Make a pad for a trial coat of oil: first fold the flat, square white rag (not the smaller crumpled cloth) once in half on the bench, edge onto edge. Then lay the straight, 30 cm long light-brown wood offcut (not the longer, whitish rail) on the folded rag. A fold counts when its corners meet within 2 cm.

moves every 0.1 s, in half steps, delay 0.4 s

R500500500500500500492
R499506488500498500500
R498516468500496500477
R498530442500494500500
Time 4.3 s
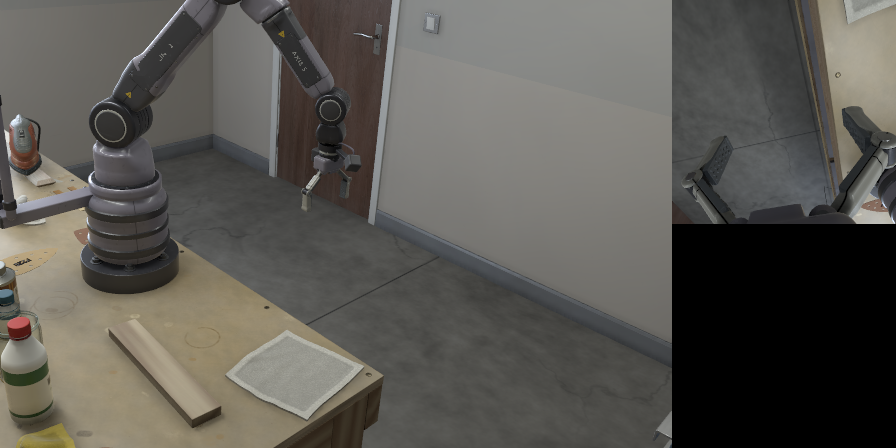C527 R507643555500600500430500429092

R499546422500490500476
R498558414500490500500
R496564414500490500480
R496570418498490500500
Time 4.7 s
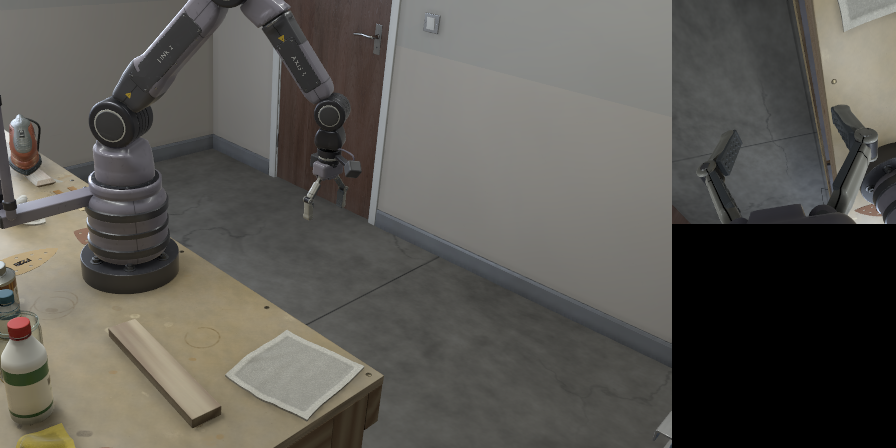C527 R507645550500600500431500427074

R497574424498490498481
R497576430500492498500
R498574438500492500492
R499562452
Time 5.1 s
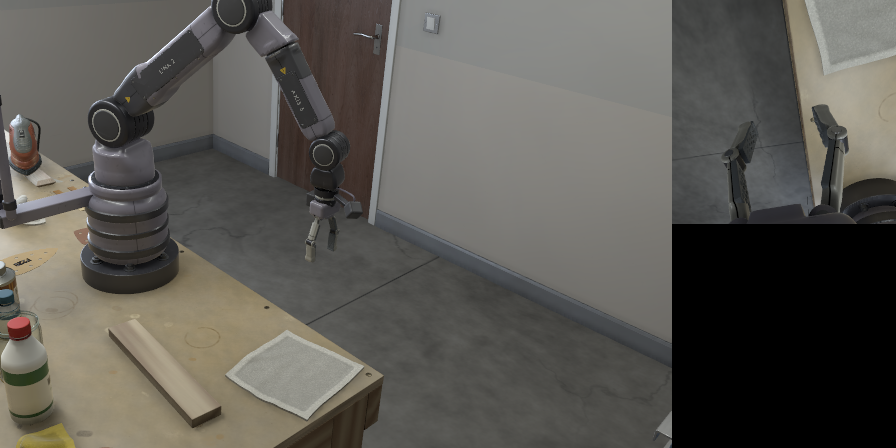C527 R506658532500600501437500422048

R500546466498496500500
R501526478
R499510492500498500500
hold
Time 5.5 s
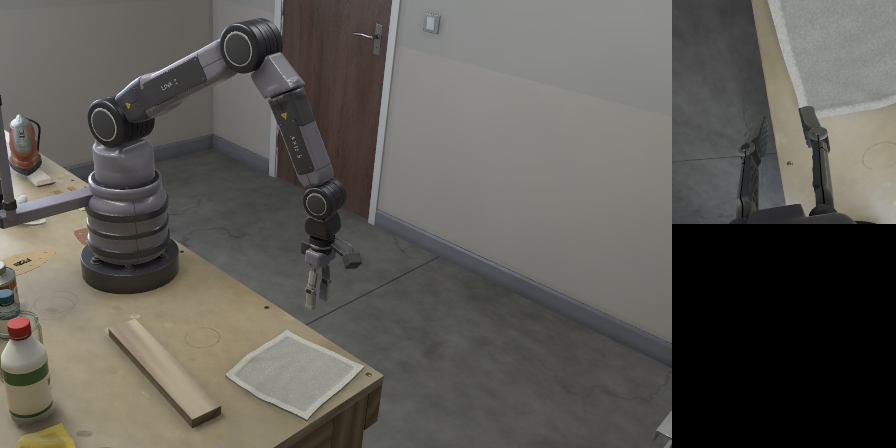C527 R506675517500600500442500418028

hold
R500502500
R506518496
R509538489
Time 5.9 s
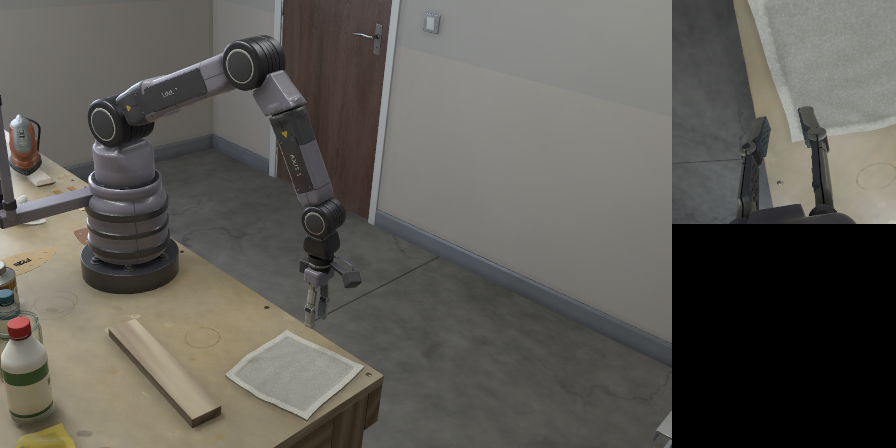C527 R506680513500600500444500417028

R511550489
R509554491
R506548494
R502534496
R500518500
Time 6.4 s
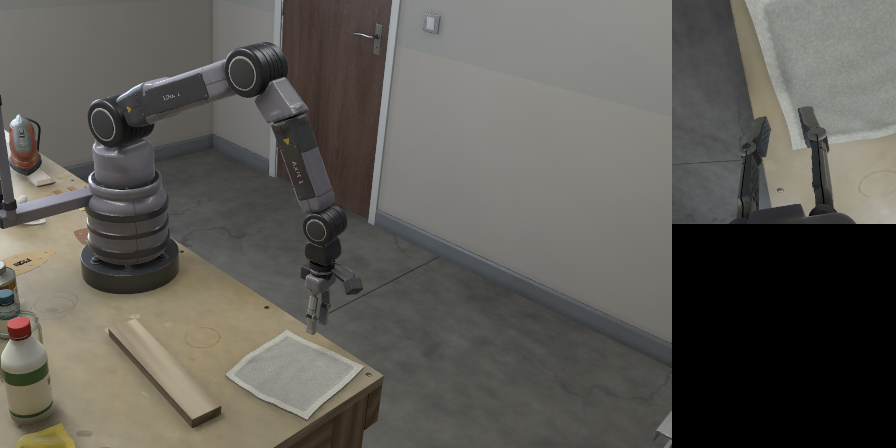C527 R507684512500600500444500417028

hold
hold
R498506498
R496504494502500500492
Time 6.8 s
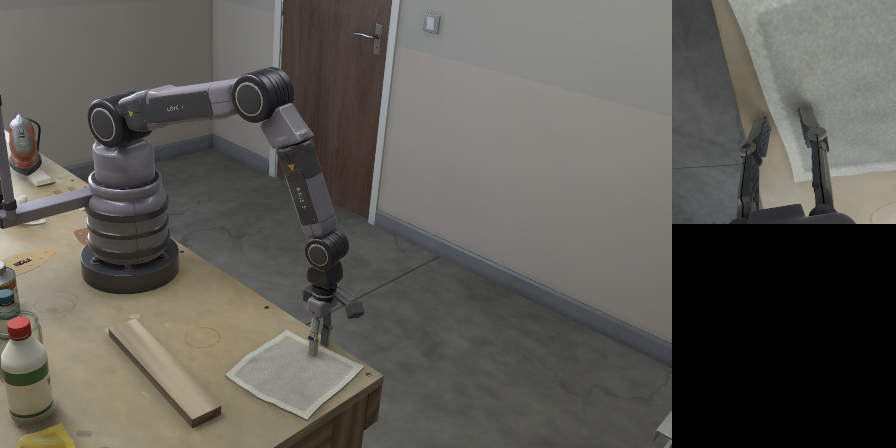C527 R508694511500600500444500417028

R495504492
R495504492500500500490
R494504494500500498490
R494504494500498498491
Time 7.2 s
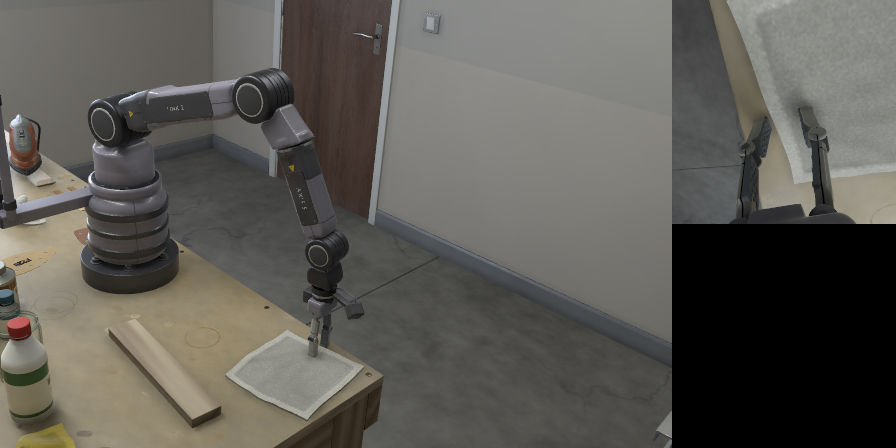C527 R508694511500600500444499417027

R496502496500498500493
R498498498502500500495
R496482494504500498500
R491462491506500496500
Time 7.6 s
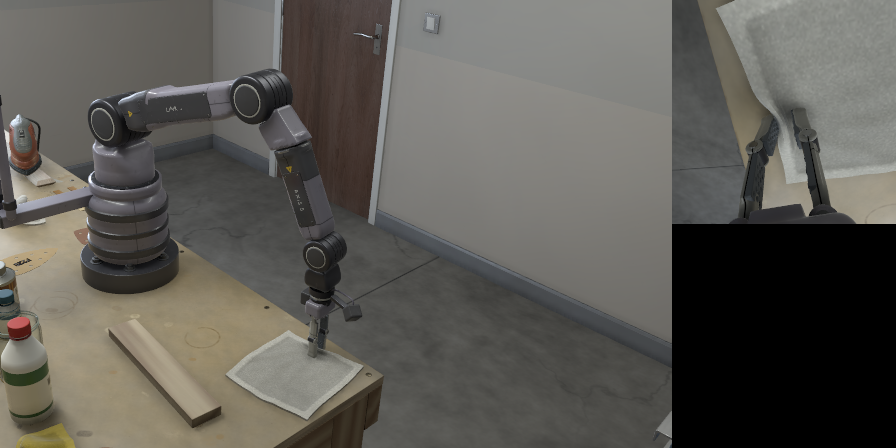C527 R507693509500600500443500418013

R487448483513500491500
R480442473521500487500
R473448464525500484490
R471460458529500482500
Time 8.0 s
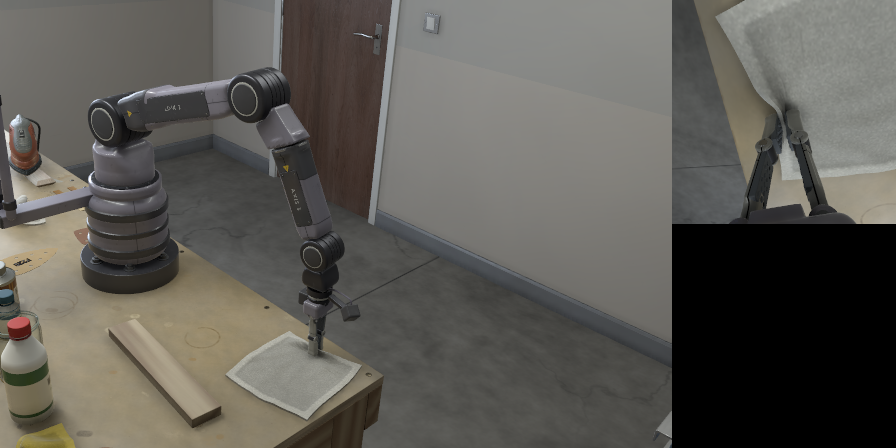C527 R506692508501600501444501417004

R469472454531498478500
R464484448529498478500
R462502446525500482500
R462516446521500487500
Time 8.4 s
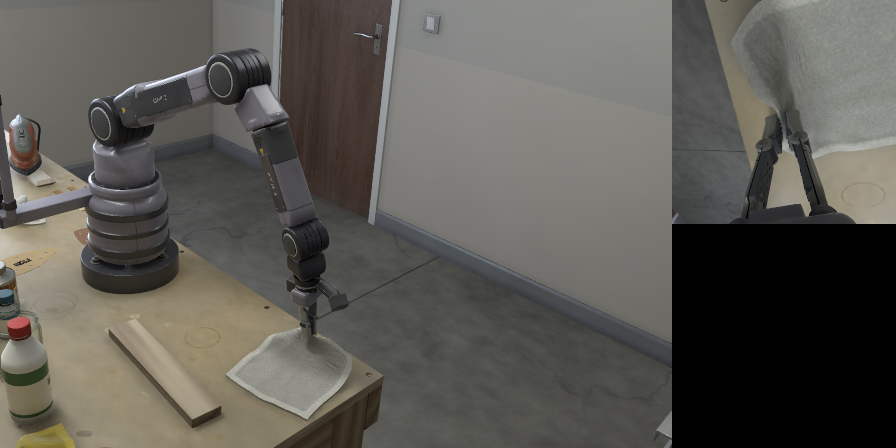C527 R502680502510598514444517419004

R467528452513500491500
R473534462508500495500
R480536471504500498500
R484536477
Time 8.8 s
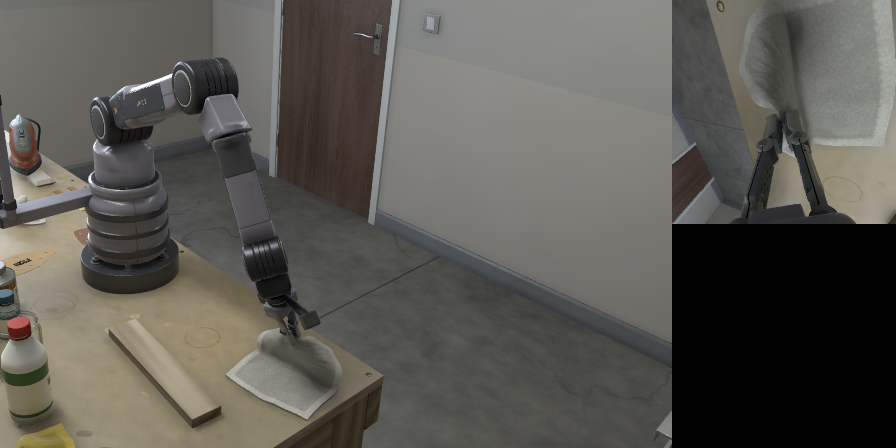C527 R495677491524591535449542425003

R487534483
R491530487
R495518492
hold
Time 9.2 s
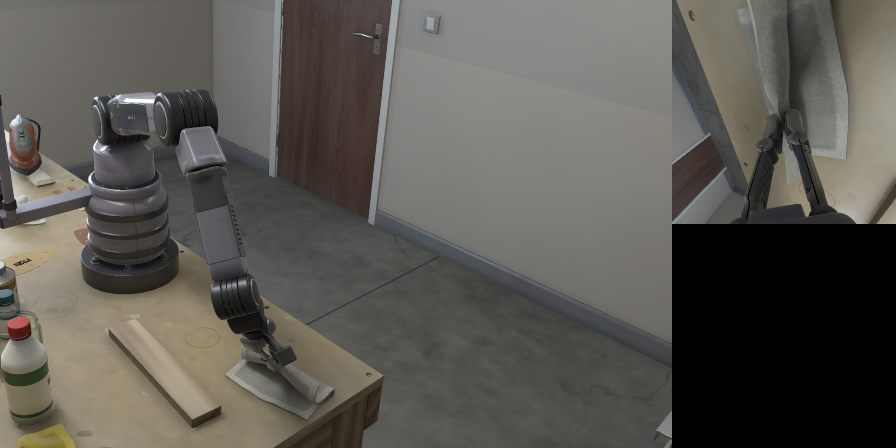C527 R489684482528587541451550429003

hold
hold
hold
hold
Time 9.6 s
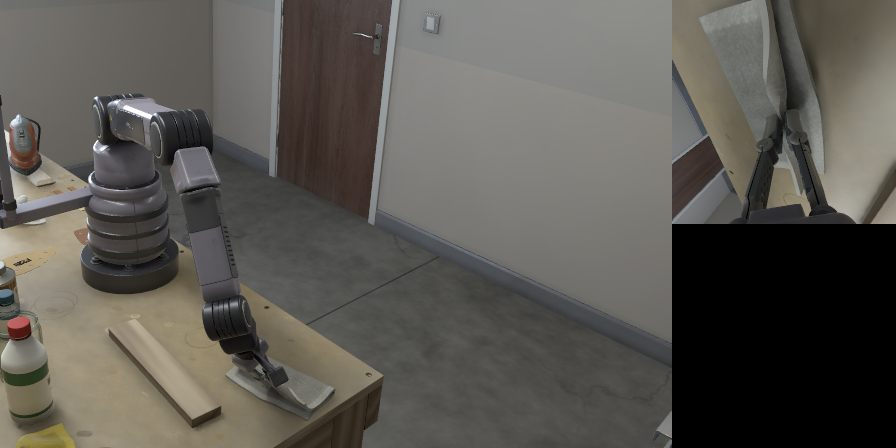C527 R487690479528587541451550428003

hold
R500500500500500500522
hold
hold
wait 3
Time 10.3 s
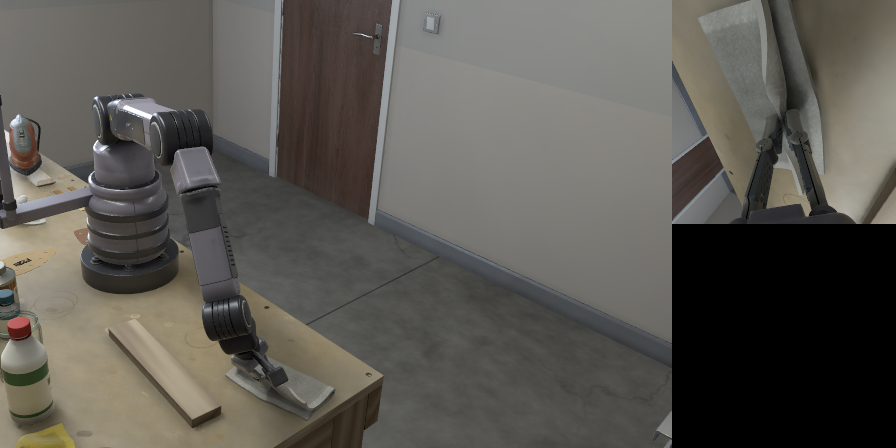C527 R486690479528587541451550428006

R500490498496500502500
R498472498488500507500
R490456499479500513508
R474448502469504522500
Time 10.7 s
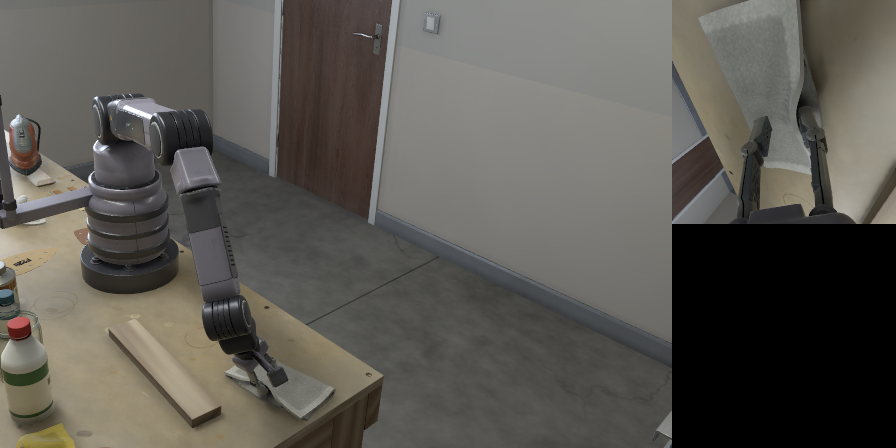C527 R486690479528587541451550428025

R454454507464508528524
R433474513462510531500
R419490517468514526536
R409498522477516518500
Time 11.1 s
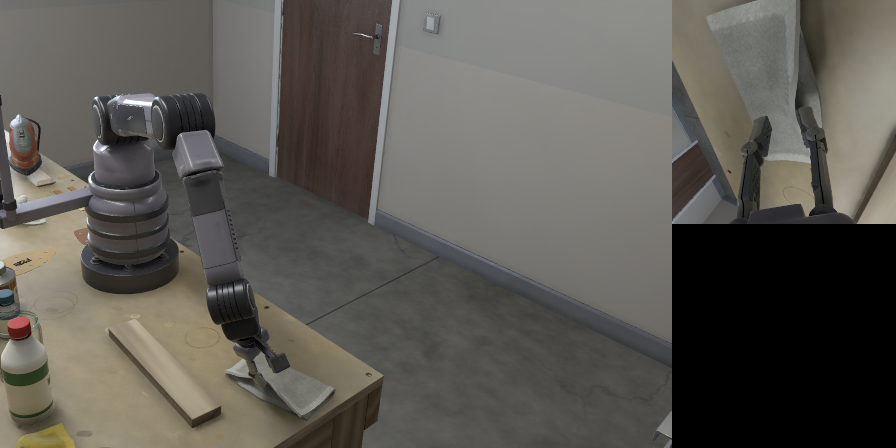C527 R485684479523591533449541424026

R405500524487516511536
R403502525494516506500
R407502524498516502527
R413502524500514500500
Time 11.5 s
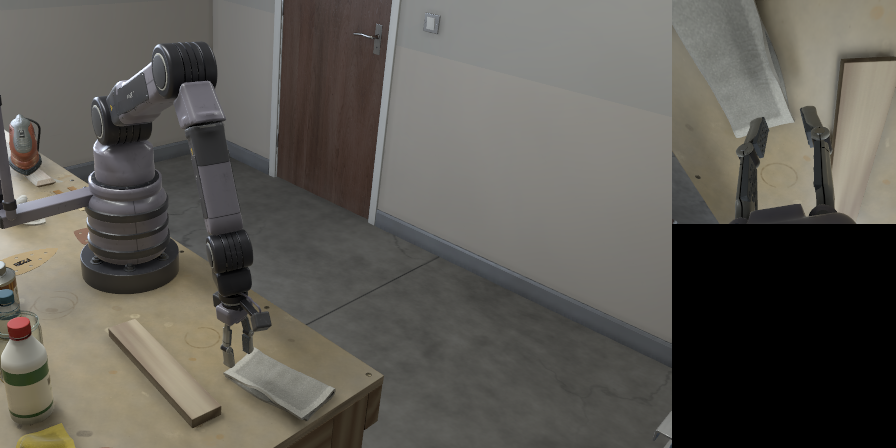C527 R472678481505600506437508423035

R427502519500512500512
R447500514500508502500
R468500508502506502500
R486500503
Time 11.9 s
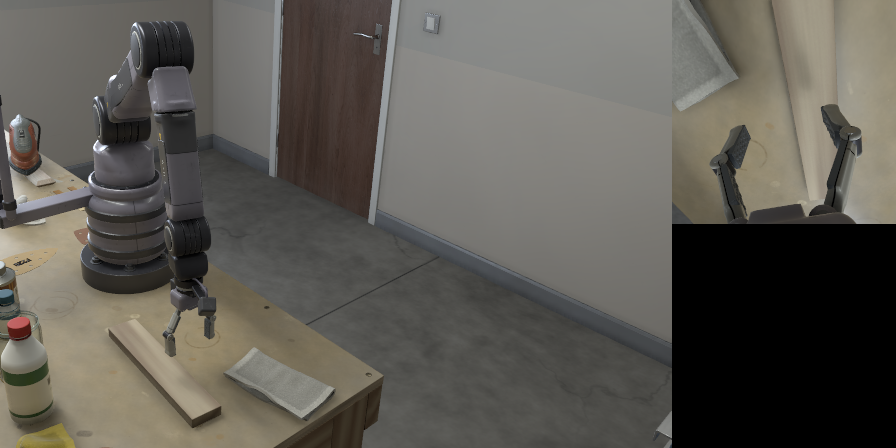C527 R451678487500600500428500430069

R496500502500500500500
hold
hold
R504518498
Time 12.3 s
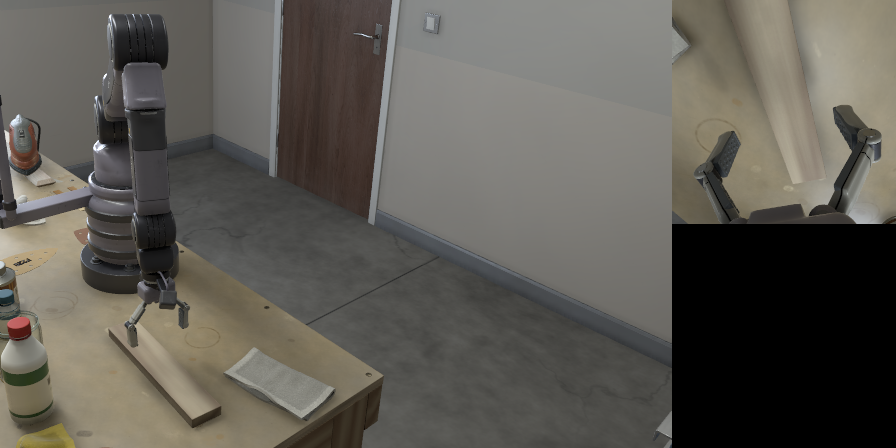C527 R439678490500600500423500436081

R506538496
R506554496500498500500
R506560496
R504552498
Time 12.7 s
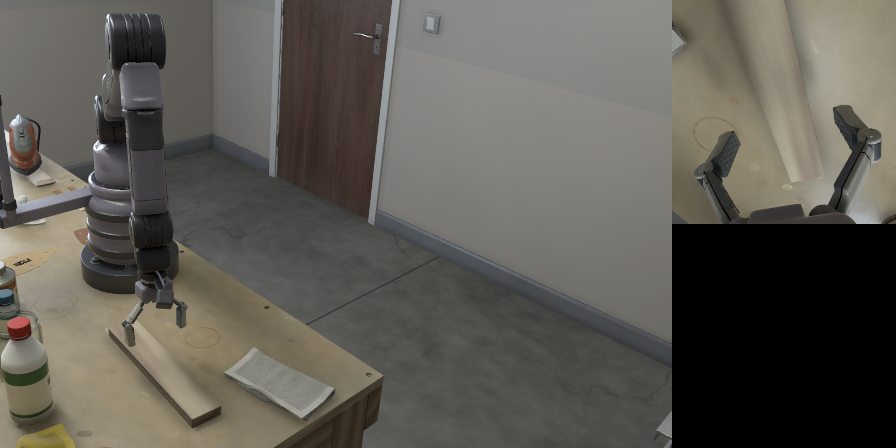C527 R438678490500600500423500436081

R502536498500500500460
R500520500500500500460
R500508500500500500460
R500502500500500500460
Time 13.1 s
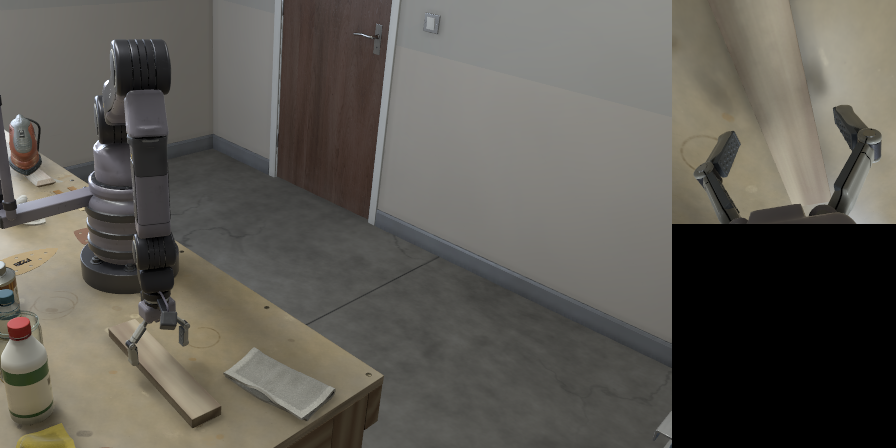C527 R439689489500600500424500435081

R500498500500500500460
R500494500500500500460
R500490500500500500460
R500482500500500500490
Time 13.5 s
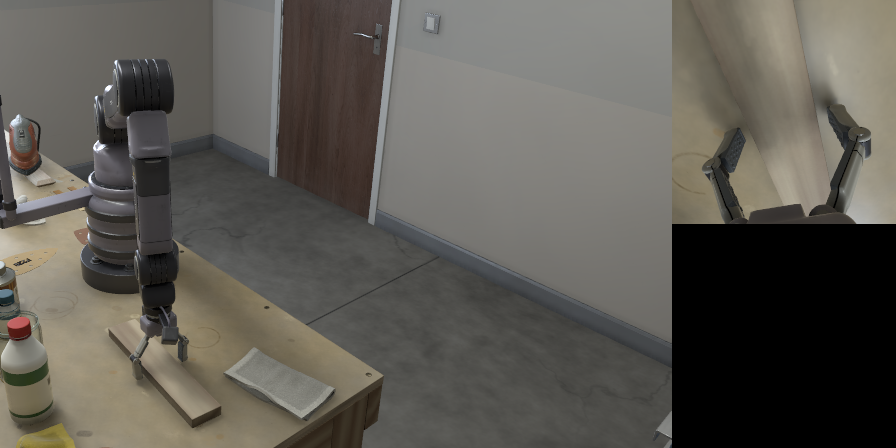C527 R440694489500600500424500435069

R502472500500500500490
R510462499500500500490
R516458499
R516466499
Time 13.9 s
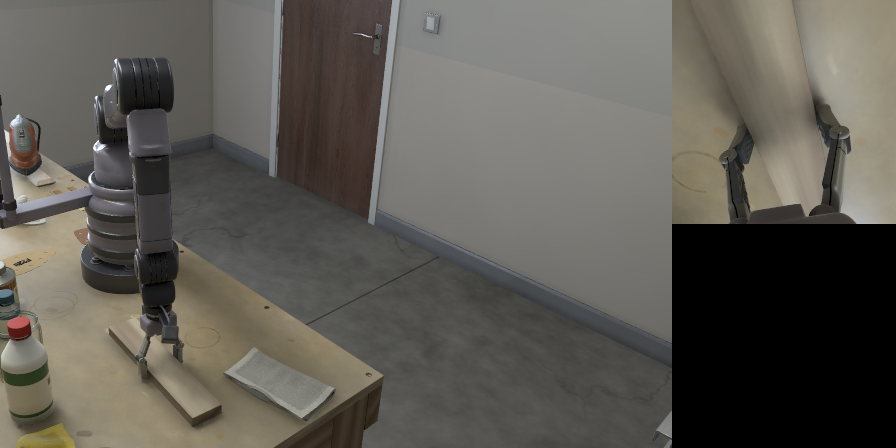C527 R440693489500600500424500435054

R512478499
R508488499
hold
hold
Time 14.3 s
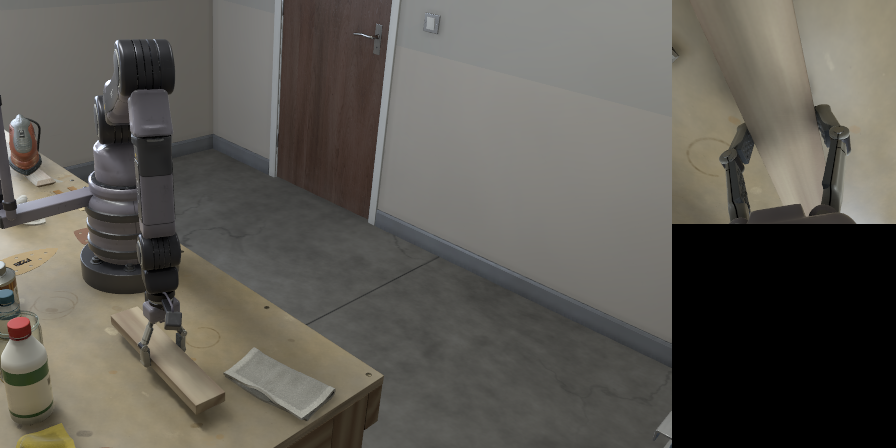C527 R442686489500600500424500435053

hold
R522498499500496500500
R550498495500492500500
R578496493500486500500
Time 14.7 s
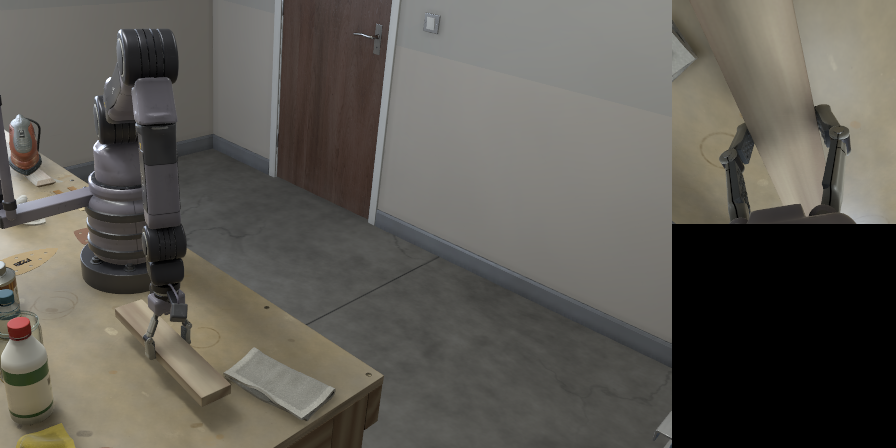C527 R443683489500600500424500435053

R598496491500484500500
R608496491500482500500
R608494491500482498500
R608496491500482498500
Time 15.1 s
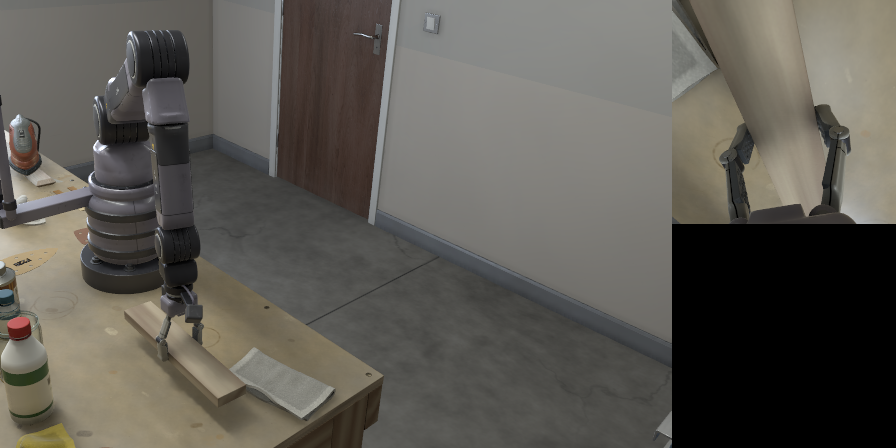C527 R451683488500600500427500432053

R602500491498484500500
R580520493498488500500
R554540494500492498500
R526546496
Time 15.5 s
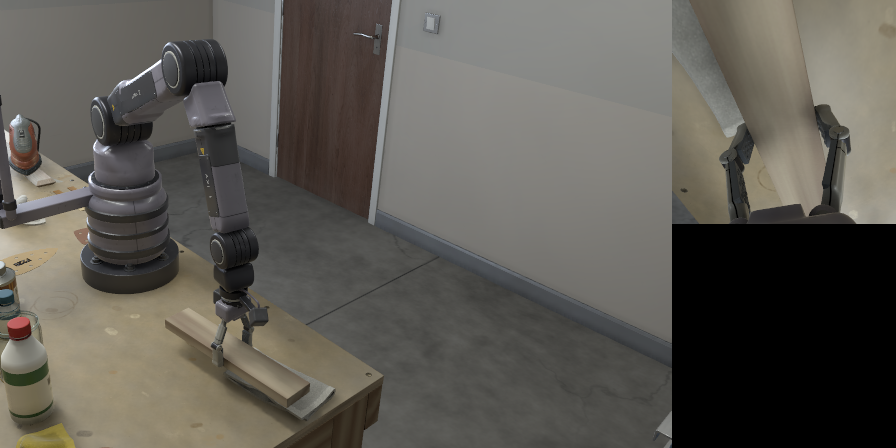C527 R474682486500600500437500422053

R508538499
R500520500
hold
R498500500
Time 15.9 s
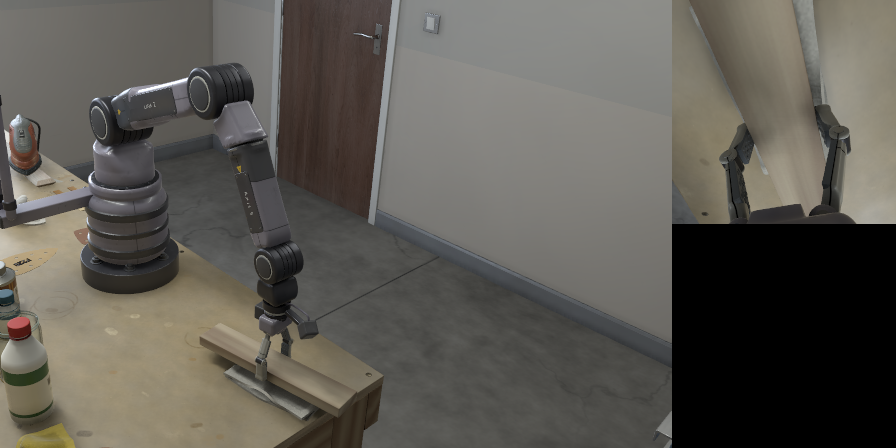C527 R490688485500600500443500417053

hold
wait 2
R500502500500498500522
hold
R500500500
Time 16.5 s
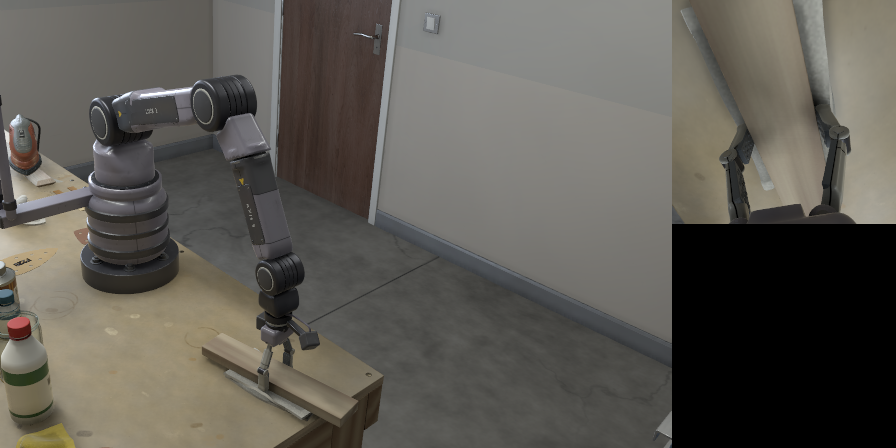C527 R490692485500600500443500418053

hold
hold
hold
R500490500
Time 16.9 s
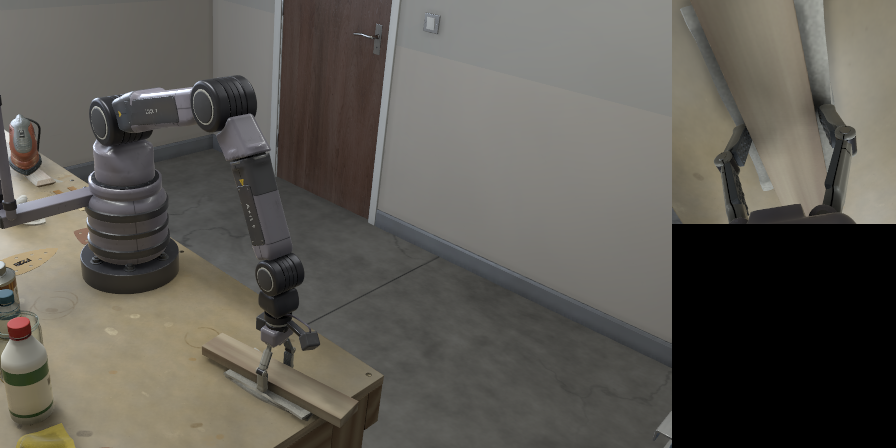C527 R490692485500600500444500417064

R500474500
R500454500
R500432500
R500420500
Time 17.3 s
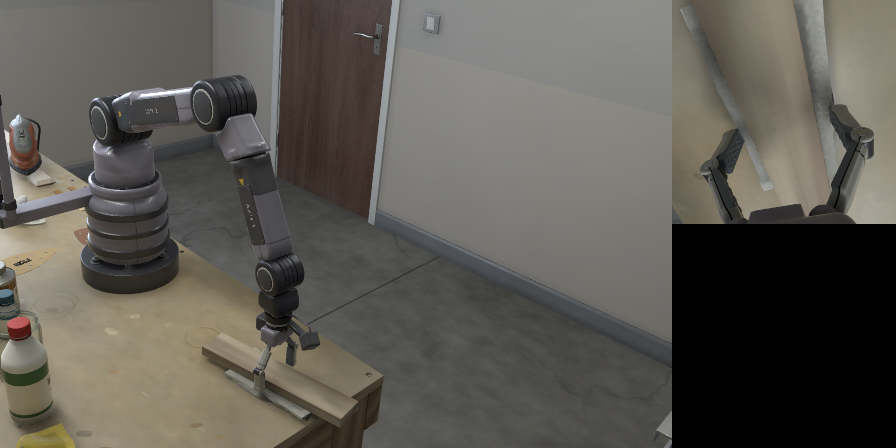C527 R490692485500600500444500417075

R498424500
R500438500
R500456500
R500474502
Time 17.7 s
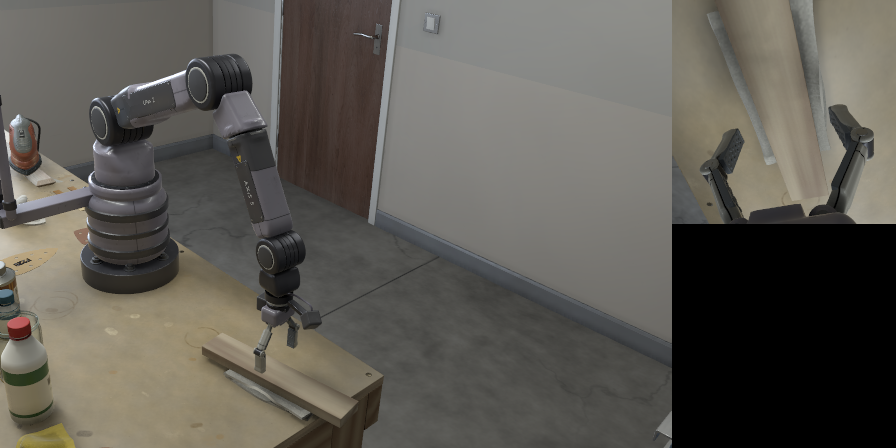C527 R490680485501600500444500417076

hold
R500498500
hold
hold
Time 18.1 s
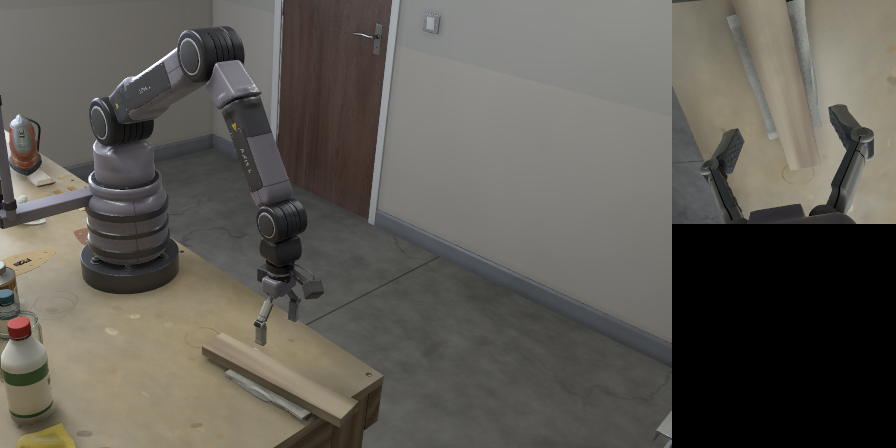C527 R490667485501600500444500417075

hold
hold
hold
hold
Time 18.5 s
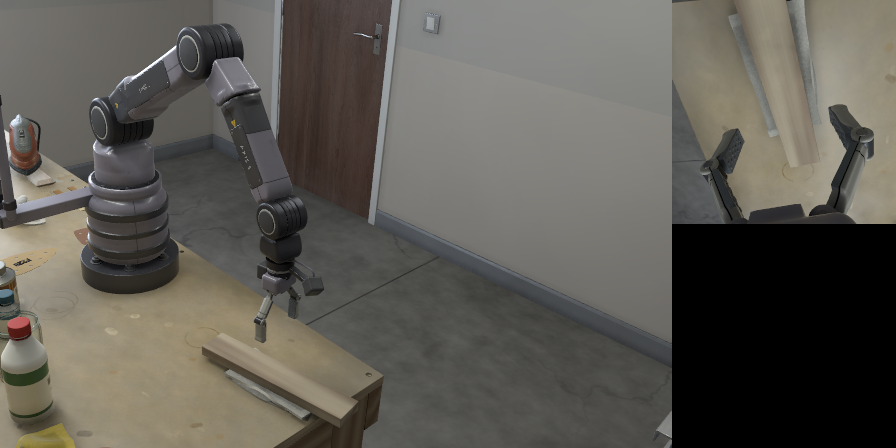C527 R490667485500600500444500417075

hold
hold
hold
hold
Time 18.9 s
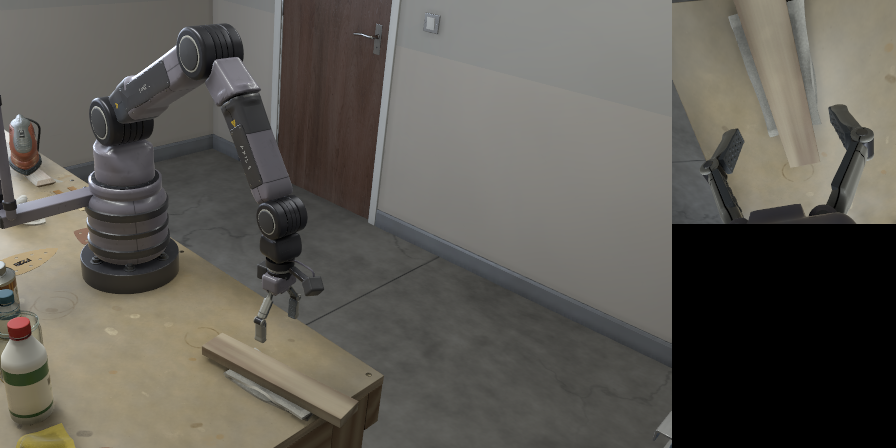C527 R490667485500600500444500417075

done
